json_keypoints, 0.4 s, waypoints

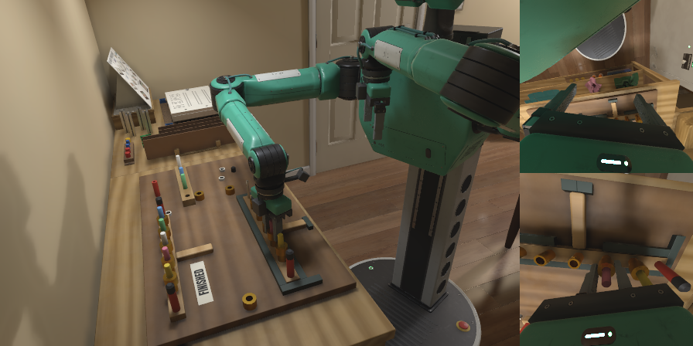R 559 -94 81, 1 0 -100, 8 100 0, 31. L 247 -37 294, -1 0 -100, 67 74 -1, 110. Base. Camera 1006 484 678, -51 -70 -50, -78 62 -8
{"right": {"points": [558.2, -93.5, 201.2, 556.8, -118.8, 81.2, 561.0, -68.3, 81.2]}, "left": {"points": [248.2, -36.8, 413.8, 290.5, 11.3, 293.3, 203.6, -85.4, 294.3]}, "base": [0.0, 0.0, 0.000]}

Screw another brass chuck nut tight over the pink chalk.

{"right": {"points": [558.4, -93.3, 201.2, 555.2, -113.3, 81.2, 562.7, -73.5, 81.2]}, "left": {"points": [248.3, -37.2, 413.8, 290.6, 11.0, 293.3, 203.8, -85.7, 294.2]}, "base": [0.0, -0.1, 0.000]}
